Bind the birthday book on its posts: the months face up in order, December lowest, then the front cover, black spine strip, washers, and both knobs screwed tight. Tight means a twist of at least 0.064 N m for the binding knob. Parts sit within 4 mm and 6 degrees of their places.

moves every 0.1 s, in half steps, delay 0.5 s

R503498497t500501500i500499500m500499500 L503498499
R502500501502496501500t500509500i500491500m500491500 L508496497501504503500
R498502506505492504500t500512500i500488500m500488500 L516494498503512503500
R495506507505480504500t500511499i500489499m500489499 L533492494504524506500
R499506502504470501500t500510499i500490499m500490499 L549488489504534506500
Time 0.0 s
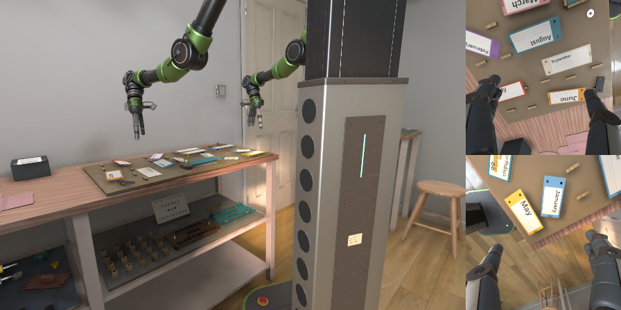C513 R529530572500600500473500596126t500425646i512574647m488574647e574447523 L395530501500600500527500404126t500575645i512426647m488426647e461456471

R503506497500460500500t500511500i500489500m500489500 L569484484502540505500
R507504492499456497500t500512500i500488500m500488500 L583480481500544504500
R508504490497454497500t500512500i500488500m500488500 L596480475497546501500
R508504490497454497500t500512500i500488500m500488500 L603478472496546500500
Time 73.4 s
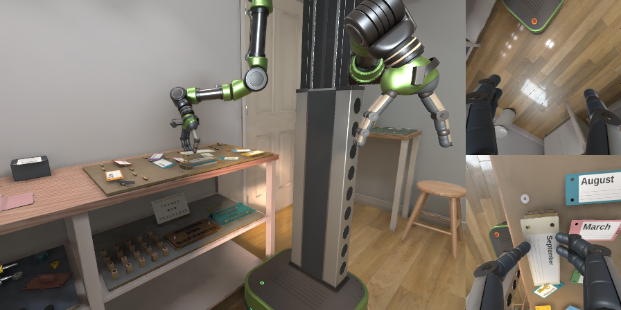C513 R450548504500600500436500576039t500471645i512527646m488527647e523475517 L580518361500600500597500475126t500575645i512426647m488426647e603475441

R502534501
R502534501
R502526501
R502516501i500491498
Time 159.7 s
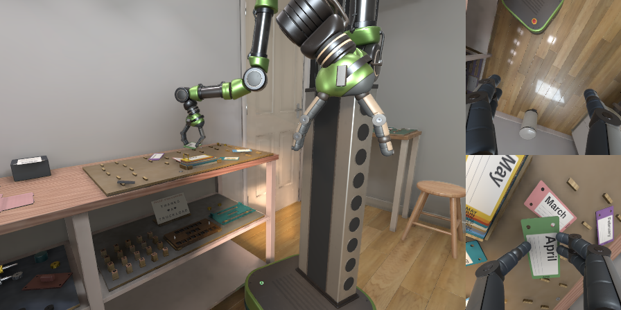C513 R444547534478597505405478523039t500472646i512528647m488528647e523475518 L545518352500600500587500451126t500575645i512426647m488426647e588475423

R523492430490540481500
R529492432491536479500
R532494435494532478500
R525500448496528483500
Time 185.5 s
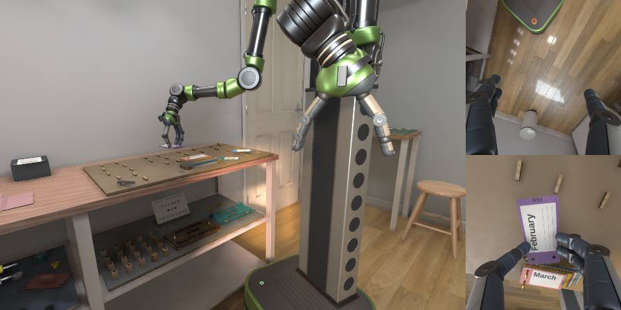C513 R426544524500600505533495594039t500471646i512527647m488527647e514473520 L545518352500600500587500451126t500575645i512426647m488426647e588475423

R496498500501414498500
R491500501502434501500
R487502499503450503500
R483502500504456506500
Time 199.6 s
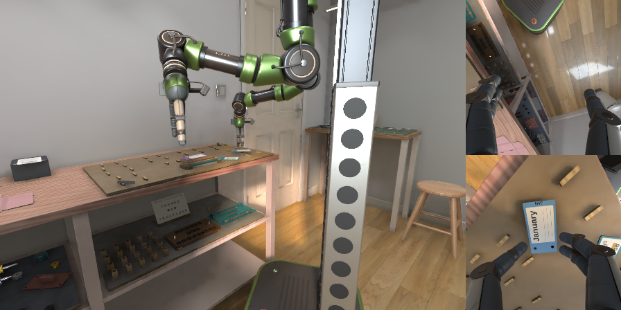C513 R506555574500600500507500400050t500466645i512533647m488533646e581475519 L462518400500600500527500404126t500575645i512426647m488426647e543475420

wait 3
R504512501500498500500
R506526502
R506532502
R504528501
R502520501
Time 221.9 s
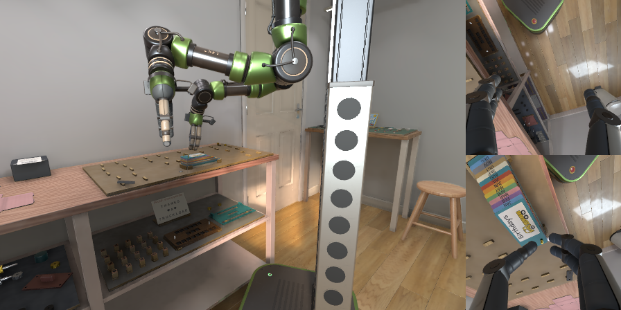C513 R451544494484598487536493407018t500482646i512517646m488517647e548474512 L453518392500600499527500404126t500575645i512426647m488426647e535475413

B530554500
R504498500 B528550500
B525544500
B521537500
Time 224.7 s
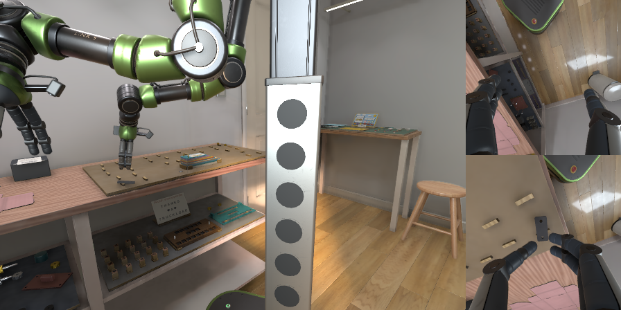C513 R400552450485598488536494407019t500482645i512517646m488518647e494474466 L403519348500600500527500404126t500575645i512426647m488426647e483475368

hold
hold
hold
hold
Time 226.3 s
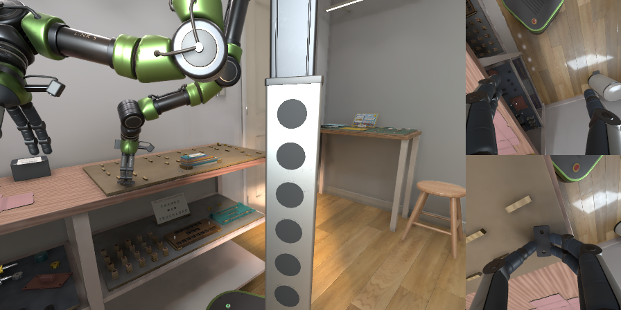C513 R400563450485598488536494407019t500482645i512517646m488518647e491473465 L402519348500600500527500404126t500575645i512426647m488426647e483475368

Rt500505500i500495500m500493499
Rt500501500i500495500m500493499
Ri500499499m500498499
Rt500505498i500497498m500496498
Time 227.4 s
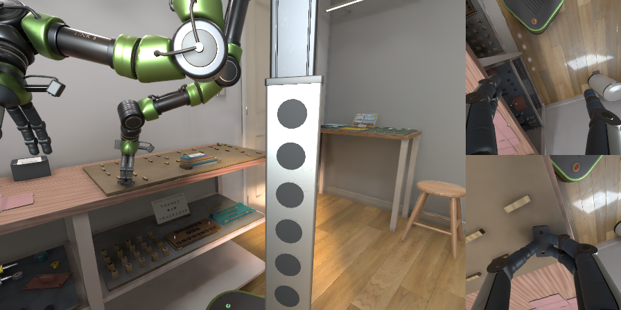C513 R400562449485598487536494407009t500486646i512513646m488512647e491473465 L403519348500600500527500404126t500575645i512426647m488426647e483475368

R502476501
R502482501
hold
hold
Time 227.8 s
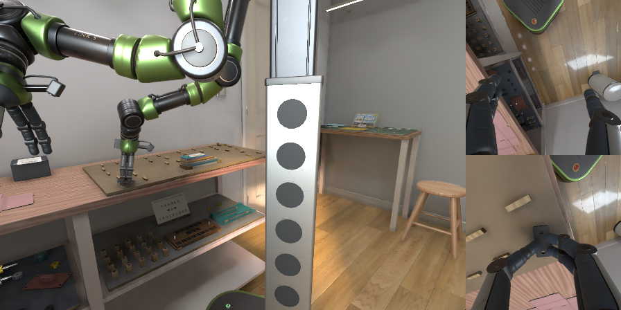C513 R400561449485598487536494407009t500486646i512513647m488512647e491473465 L402519348500600500527500404126t500575645i512426647m488426647e483475368

hold
R504482501501508498500
R507462505500516496500
R516442515498528493500
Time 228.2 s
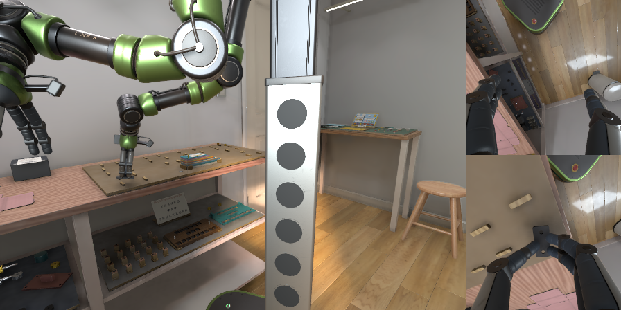C513 R400557449485598487536494407009t500486646i512513647m488512647e492473466 L403519348500600500527500404126t500575645i512426647m488426647e483475368

R528436528499536491500
R543448545499542491500
R555464558500544489500
R564482566498546488500
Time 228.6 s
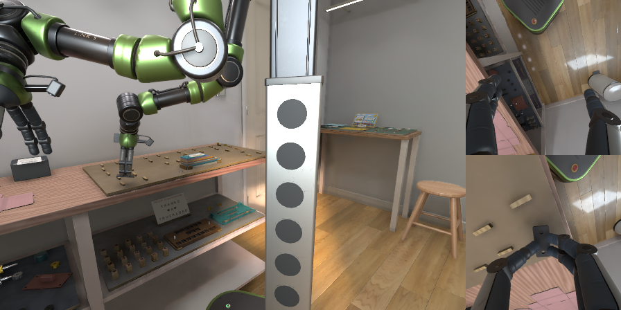C513 R400555450485598488532493405009t500486646i512513647m488512647e493474466 L402519348500600500527500404126t500575645i512426647m488426647e483475368

R565492569500546489500
R566498571499546491500
R566500571502546490500
R566500571502546490500
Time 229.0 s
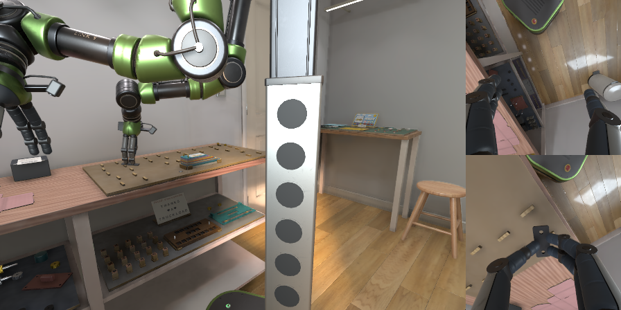C513 R406545456488599491509492401009t500486646i512513647m488512647e497474468 L402519348500600500527500404126t500575645i512426647m488426647e483475368

R565498571502546490500
R566500571503544493500
R566500571503544493500
R567500570503546493500
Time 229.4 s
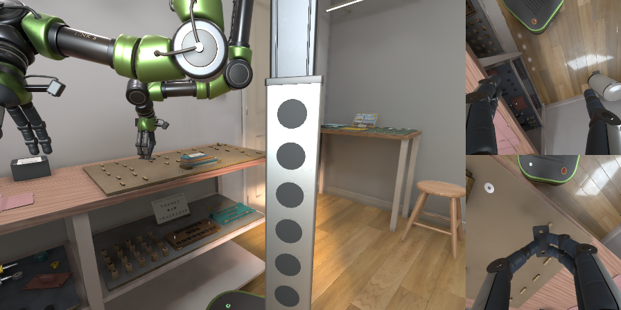C513 R416545467491599492484491402009t500486646i512513647m488512647e502475470 L403519348500600500527500404126t500575645i512426647m488426647e483475368

R565498569503546493500
R563500568505544493500
R559502564505542493500
R549508551505534493500
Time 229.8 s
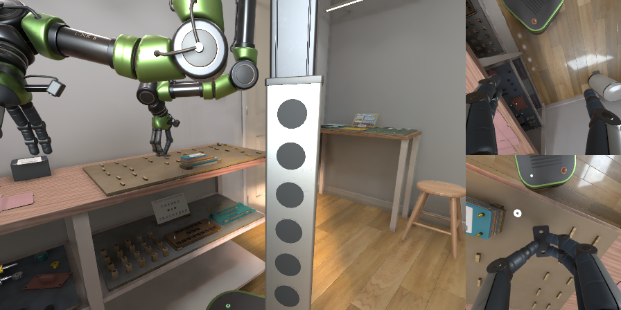C513 R428545479494600495458493410009t500486646i512513647m488512647e508475472 L403519348500600500527500404126t500575645i512426647m488426647e483475368

R537512536504524495500
R522512521503514497500
R512510509
R504506501
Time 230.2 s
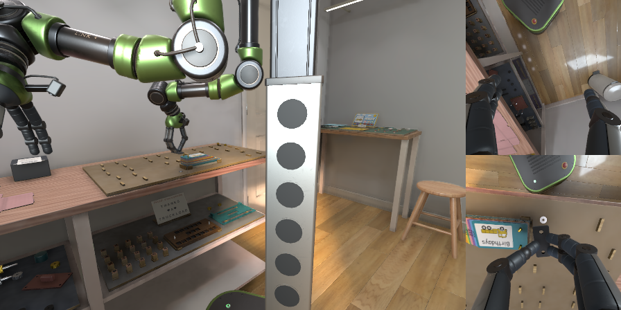C513 R439545491497600498435497424009t500486646i512513647m488512647e513476472 L403518348500600500527500404126t500575645i512426647m488426647e483475368

hold
hold
hold
hold
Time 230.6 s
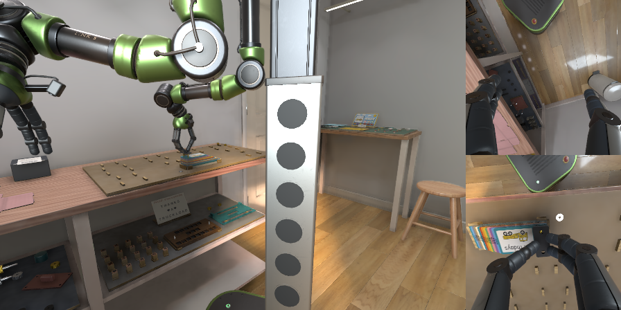C513 R445547498500600500424500435009t500486646i512513647m488512647e515475471 L403519348500600500527500404126t500575645i512426647m488426647e483475368

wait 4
R499500502
R498502506
R498504506
hold
R502504501
R503506499
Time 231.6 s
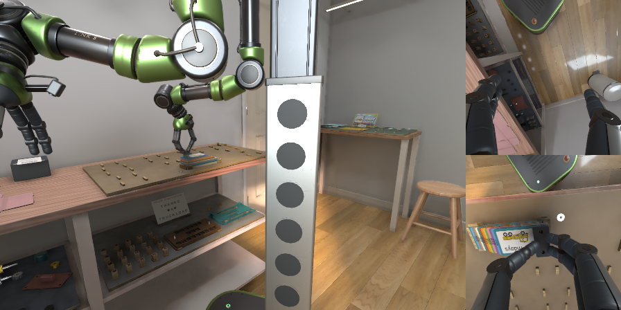C513 R445547497500600500424500435009t500486646i512513647m488512647e515475471 L403519348500600500527500404126t500575645i512426647m488426647e483475368

R503510499
R503512499
R502512501
R502510501
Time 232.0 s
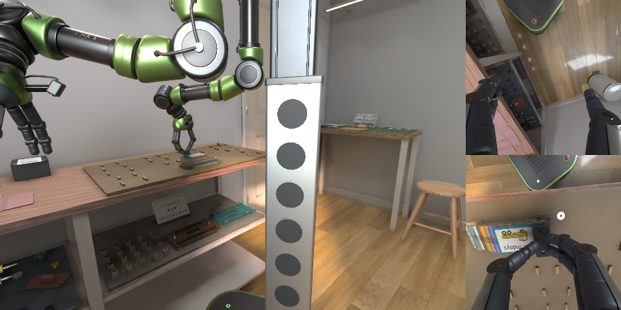C513 R444548498500600500424500435009t500486646i512513647m488512647e514476471 L403519348500600500527500404126t500575645i512426647m488426647e483475368

Rt500506497i500496498m500495497
Rt500500499i500501499m500501499
R503500499t500496500i500504500m500505500
Rt500495500i500505500m500505500
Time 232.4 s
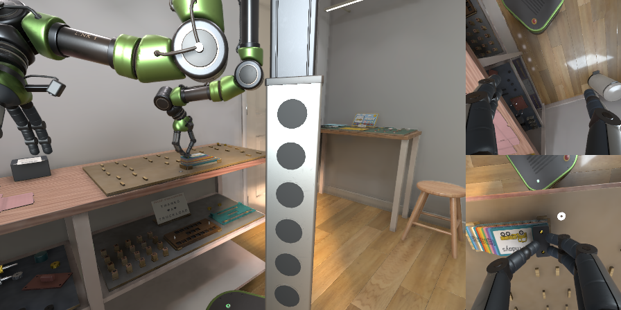C513 R444550498500600500424500435009t500486646i512513647m488512647e514476471 L403518348500600500527500404126t500575645i512426647m488426647e483475368

hold
hold
hold
hold
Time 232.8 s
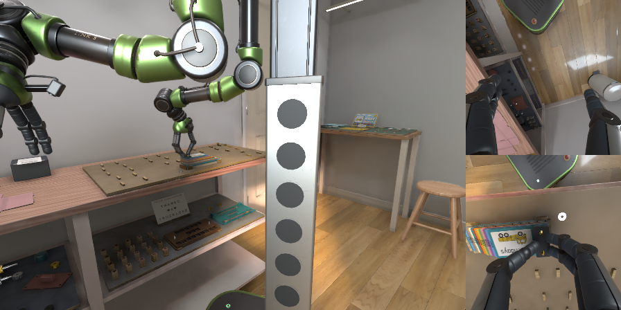C513 R444551498500600500424500435010t500486645i512513646m488513646e514476471 L403519348500600500527500404126t500575645i512426647m488426647e483475368

hold
hold
R502498501
hold
hold
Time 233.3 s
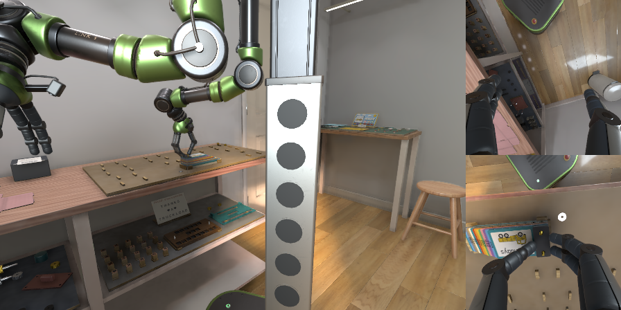C513 R444551498500600500424500435019t500481645i512518647m488518647e514476471 L403519348500600500527500404126t500575645i512426647m488426647e483475368

R502492501
R503484499
R503472499
R503468499
R502474501
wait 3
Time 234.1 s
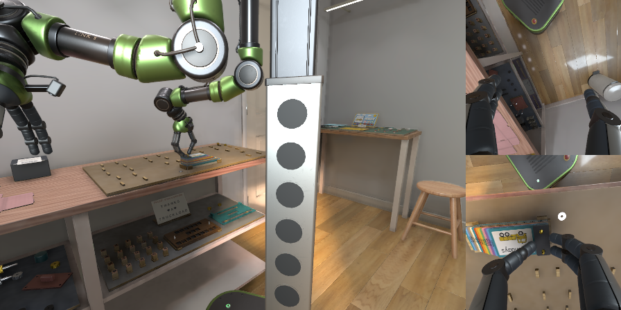C513 R444549498500600500424500435019t500481645i512518647m488518647e514476471 L403519348500600500527500404126t500575645i512426647m488426647e483475368

hold
Rt500492503i500508502m500508502
Rt500474506i500526505m500526505
Rt500456503i500542503m500544503
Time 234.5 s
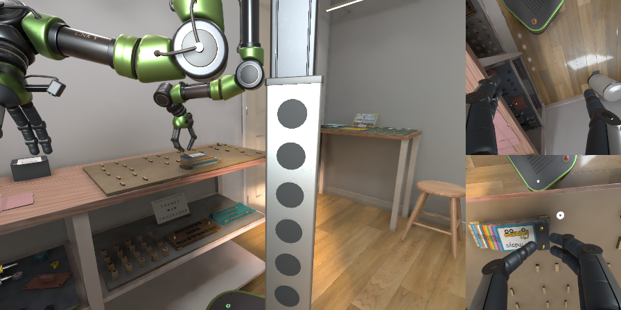C513 R444545498500600500424500435019t500481645i512518647m488518647e515475471 L403519348500600500527500404126t500575645i512426647m488426647e483475368

Rt500456498i500542499m500546498
Rt500469495i500532495m500532495
hold
hold
Rt500498499m500502499
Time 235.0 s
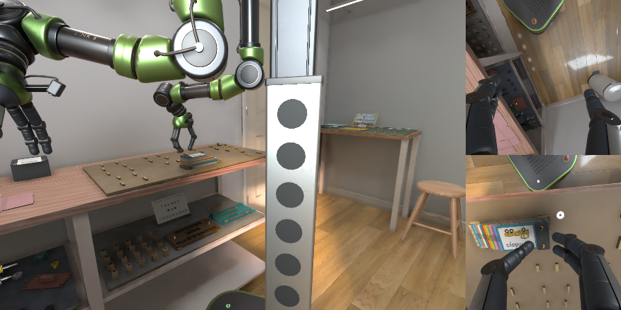C513 R444545498500600500424500435039t500471649i512527649m488527650e515475471 L403519348500600500527500404126t500575645i512426647m488426647e483475368

R500498500500498500500t500503499i500497499m500497499
R492498510500492500500t500511500i500489500m500489500
R480498522502484501500t500511500i500489500m500489500
R468498539502474501500t500510499i500489499m500490499
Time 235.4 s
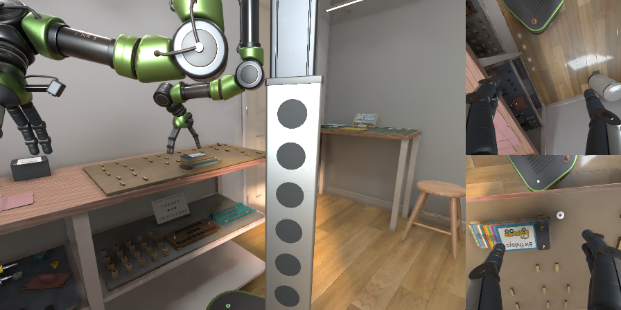C513 R444545498500600500424500435126t500426646i512572647m488573648e515475471 L403519348500600500527500404126t500575645i512426647m488426647e483475368

R459498550504466501500t500510499i500489499m500490499
R451496558504460501500t500510500i500489500m500490500
R450496562504458500500t500512500i500487500m500488500
R446494565504456500500t500512499i500487496m500488498
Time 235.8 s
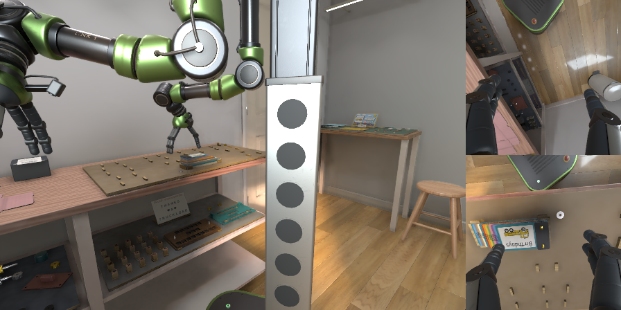C513 R444545499500600500425500434121t500430646i512568647m488568647e514476471 L403518348500600500527500404126t500575645i512426647m488426647e483475368

R446496565506456500500t500511495i500488491m500488494
R446496565506456500500t500512488i500487485m500487487
R447496563506456500500t500513485i500489488m500488486
R447496563504456500500t500511489i500489493m500489490
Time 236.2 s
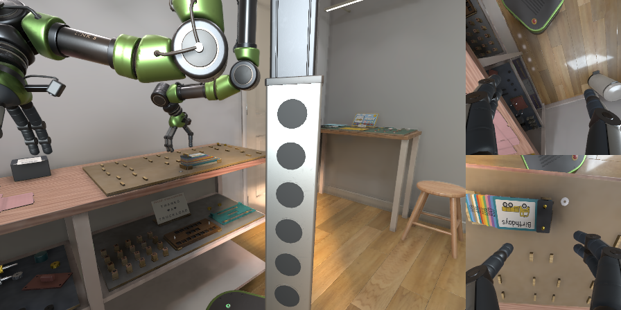C513 R436545508500600502441501419090t500445646i512552646m488553647e508475473 L402519348500600500527500404126t500575645i512426647m488426647e483475368

R446496565504456500500t500511495i500490498m500490496
R446496565504456500500t500510499i500488500m500490499
R447496563506458500500t500513500i500489500m500488500
R448496561506458500500t500506500i500495500m500495500
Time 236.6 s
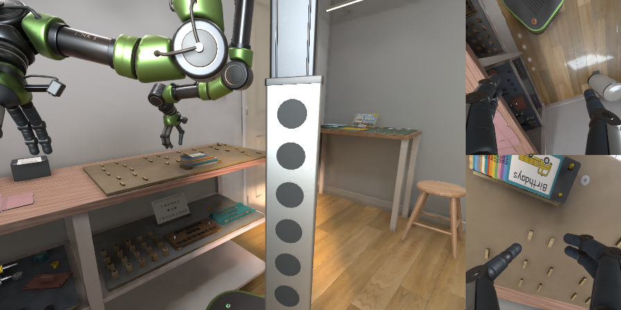C513 R426545520500600504464504407056t500462638i512533635m488535637e501475475 L403518348500600500527500404126t500575645i512426647m488426647e483475368

R452496556504462500500t500506500i500496500m500495500
R462496547504468500500t500502498i500498499m500498499
R471496536504476500500t500504498i500496499m500497499
R486498520502486501500t500501499i500499499m500499499
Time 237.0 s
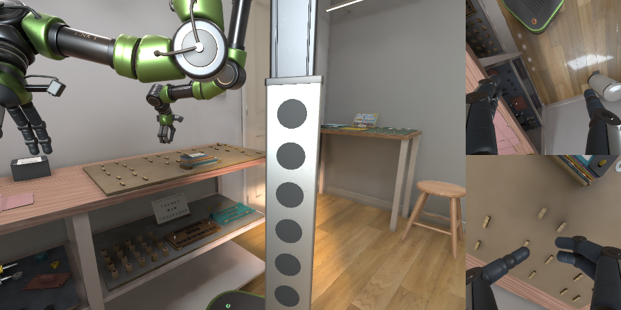C513 R418544530499600506487506401033t500474630i512522631m488524631e495474478 L403518348500600500527500404126t500575645i512426647m488426647e483475368

Rt500503499i500498499m500498499
R499498502500498500500t500499501i500501501m500501501
Rt500501500i500499500m500499500
Rt500499501i500501501m500499501
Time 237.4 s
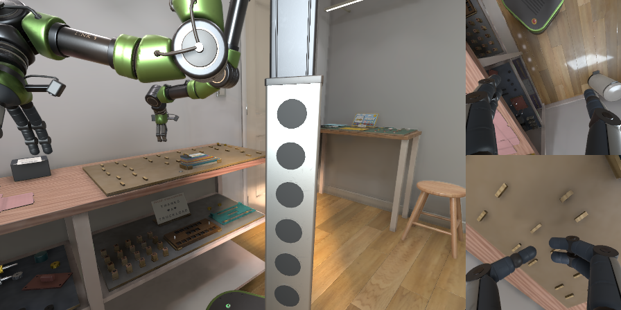C513 R409544540499600508511508401017t500482630i512516631m488517631e489472482 L403518348500600500527500404126t500575645i512426647m488426647e483475368

hold
B497498504
R503498499 B492494511
B485489520
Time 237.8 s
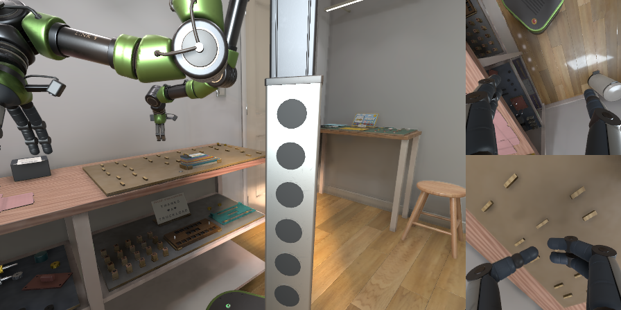C513 R407544543498600509517509402014t500484629i512514630m488516630e487472484 L403518348500600500527500404126t500575645i512426647m488426647e483475368

B479484527
B473479535
B468475542
B463471549
B459467554
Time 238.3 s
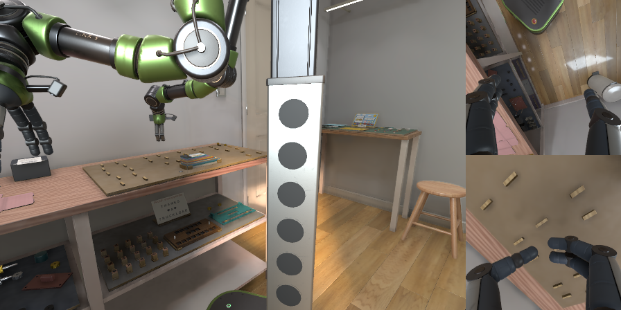C513 R406544541499600509519509402014t500484629i512515631m488515631e489472484 L406519347500600500529500404126t500575645i512426647m488426647e489475369

B456464560
B453461564
B450458568
B448456571
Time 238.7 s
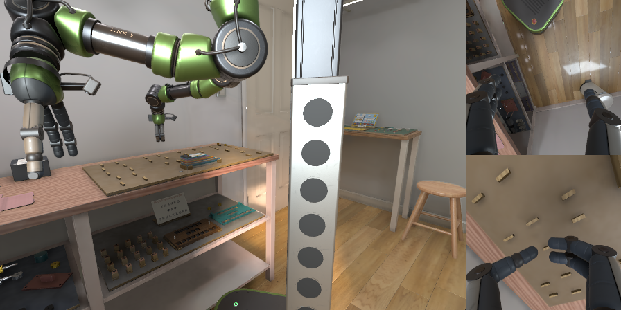C513 R408544533497600509530509405014t500484629i512515631m488515631e497472486 L430519340500600500539500408126t500575645i512426647m488426647e511475372

B447455574
B446454575
B445454575
B445455575
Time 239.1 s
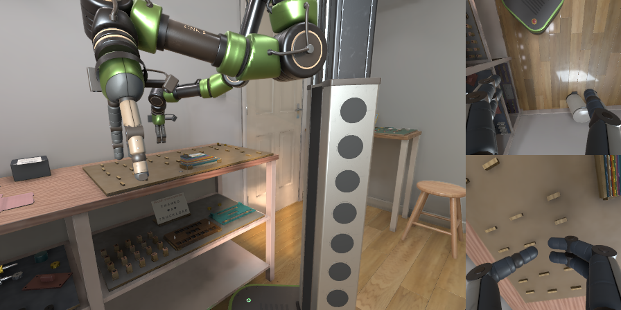C513 R411544521496600508547509412014t500484629i512515631m488515631e507472492 L468519336500600500556500417126t500575645i512426647m488426647e543475382

B446455573
B448456571
B451459568
B453462564
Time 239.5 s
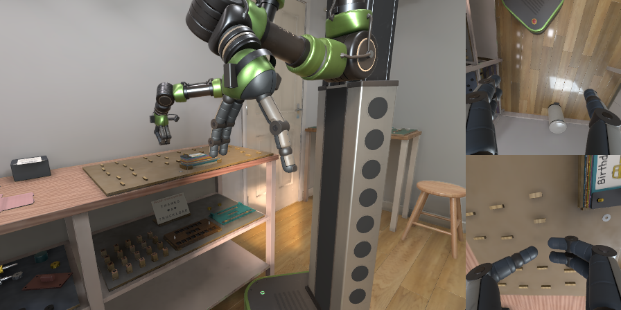C513 R417543510494600507563509423014t500484629i512515631m488515631e515472498 L509519339500600500571500429126t500575645i512426647m488426647e569475396

B456464559
B460467554
B465471548
B470476541
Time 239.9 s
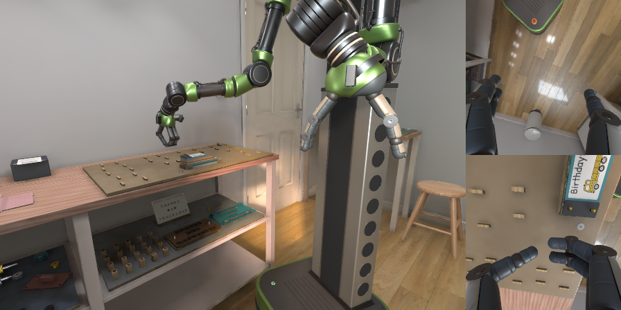C513 R427543497493600505580509441014t500484629i512515631m488515631e526472511 L558518354500600500586500449126t500575645i512426647m488426647e605475428

B475480534
B480485527
B485490519
B492494511
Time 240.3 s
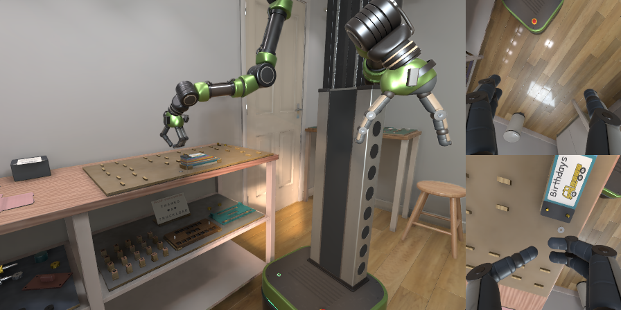C513 R436543490492600504589509456014t500484629i512515631m488515631e531472521 L590518372500600500594500465126t500575645i512426647m488426647e623475451

hold
hold
hold
hold
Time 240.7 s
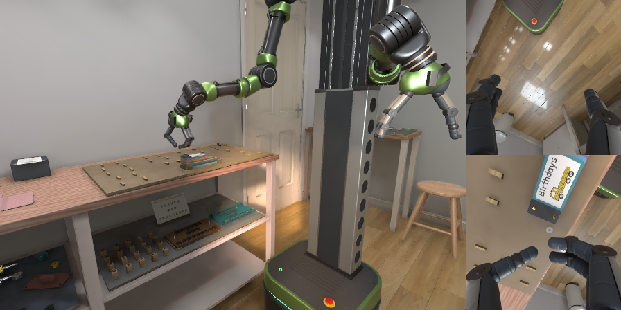C513 R441544487491600503593509464014t500484629i512515631m488515631e532472525 L605518383500600500596500473126t500575645i512426647m488426647e629475462

hold
hold
hold
hold
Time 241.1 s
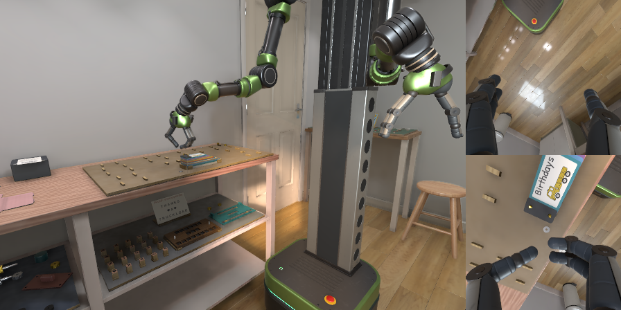C513 R441544486492600503593509466014t500484629i512515631m488515631e533472526 L607519385500600500597500475126t500575645i512426647m488426647e630475465

hold
R499518497
R500538496
R500562496
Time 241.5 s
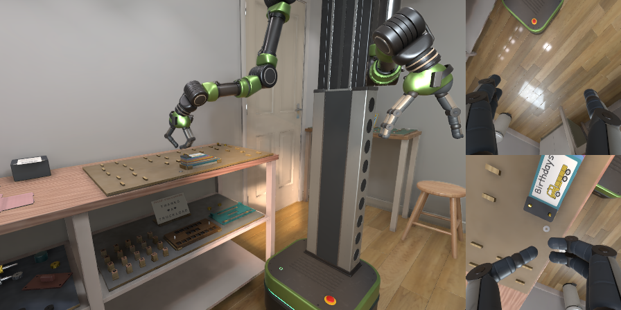C513 R442544486491600503593509466014t500484629i512515631m488515631e533472526 L608518385500600500597500475126t500575645i512426647m488426647e631475465

R499572497500498500500
R500570500
R502558501
R502536501499500502500
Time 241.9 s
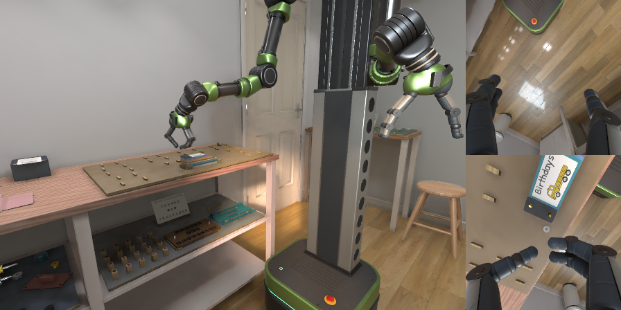C513 R441544486491600503593509466014t500484629i512515631m488515631e532472526 L608519385500600500597500475126t500575645i512426647m488426647e631475465

R502520501
hold
hold
hold
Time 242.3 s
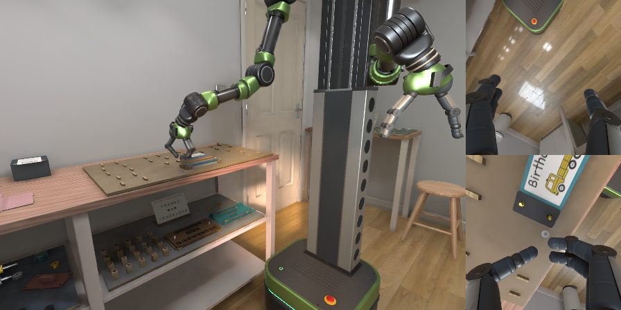C513 R441557485492600503594509466014t500484629i512515631m488515631e527470522 L608518385500600500597500475126t500575645i512426647m488426647e631475465

hold
hold
hold
hold
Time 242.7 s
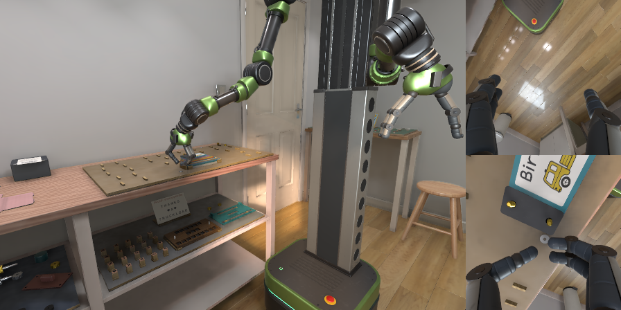C513 R441561485491600503594509466014t500484629i512515631m488515631e526469522 L608518385500600500597500475126t500575645i512426647m488426647e631475465

hold
R504518501
R506534502
R504540501
R502532501
R500522500
R501514503
R501506503
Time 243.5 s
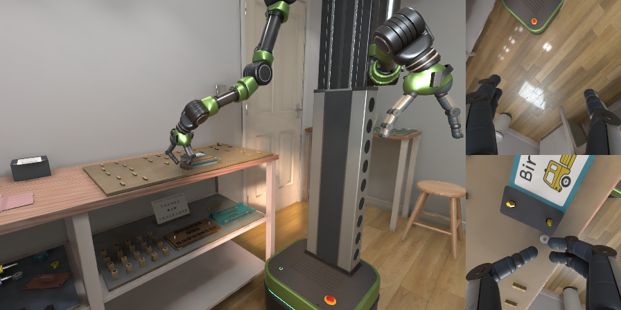C513 R441563485491600503594510466014t500484629i512515631m488515631e525468521 L608518385500600500597500475126t500575645i512426647m488426647e631475465

R501504503
Rm500501500
Rt500504500i500496500m500496500
Rt500505500
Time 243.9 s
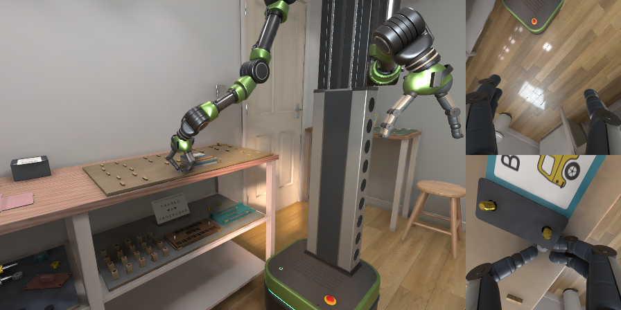C513 R441569485491600503594509466014t500484629i512515631m488515631e522467518 L608519385500600500597500475126t500575645i512426647m488426647e631475465

Rt500505500i500496501m500496501
Rt500505500i500496501m500496501
Rt500505501i500496501m500496501
Rt500505500i500495500m500495500
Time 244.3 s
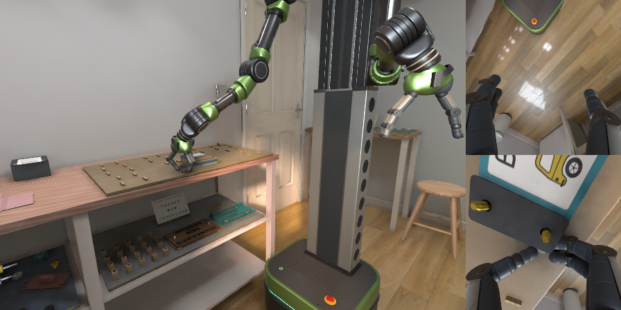C513 R441569485491600503594509466014t500484629i512515630m488515630e522466518 L608519385500600500597500475126t500575645i512426647m488426647e631475465

Rt500501499i500499499m500499499
Rt500503497i500497498m500497498
hold
R501498503
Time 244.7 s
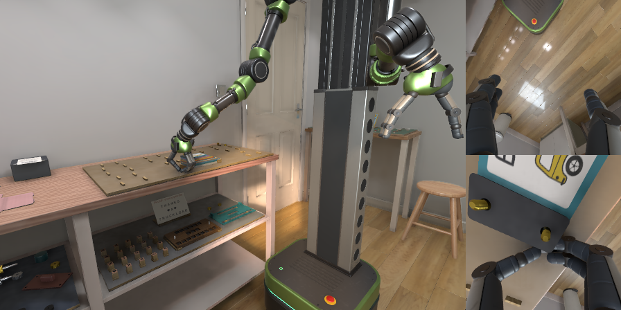C513 R441569485491600503594509466004t500490630i512511630m488511630e522466518 L608519385500600500597500475126t500575645i512426647m488426647e631475465

R503492503
R501484503
R501476503
R501474503
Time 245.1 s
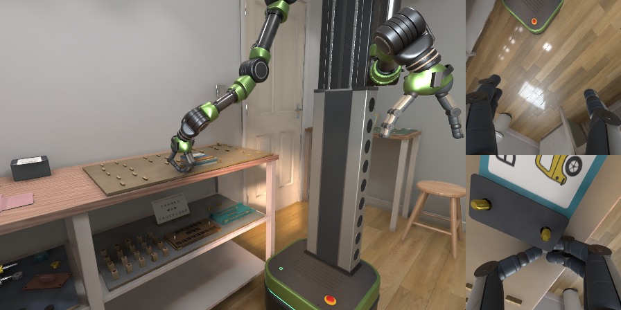C513 R441569485491600503594510466004t500490630i512511630m488511631e522466518 L608519385500600500597500475126t500575645i512426647m488426647e631475465

R503476503
hold
R502490501
hold
